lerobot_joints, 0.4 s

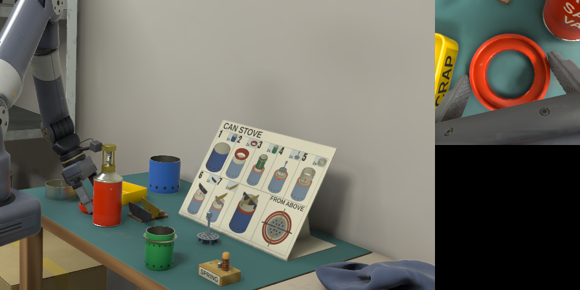R joints -18 53 104 121 -35 137, 464 13 22, 19 -46 -87, -91 -41 1, 99. Torso joints 540. Camera -856 -1119 558, 84 49 -21, 52 -85 6
{"j1.pos": -17.7, "j2.pos": 53.3, "j3.pos": 103.7, "j4.pos": 120.6, "j5.pos": -35.4, "j6.pos": 136.8, "grip.pos": 90, "t1.pos": 539.7}

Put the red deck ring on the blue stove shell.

{"j1.pos": -17.6, "j2.pos": 52.0, "j3.pos": 103.9, "j4.pos": 121.9, "j5.pos": -36.0, "j6.pos": 135.1, "grip.pos": 77, "t1.pos": 539.8}
